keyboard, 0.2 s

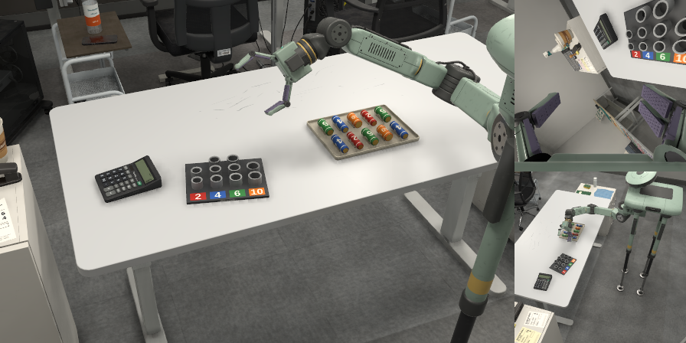R -21 697 1232, -82 43 -38, 56 77 -30, 120. Base. Camera 956, -1 61 80, 100 1 0

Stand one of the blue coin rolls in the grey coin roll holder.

> d51 f22 w49 k6 e3 l10
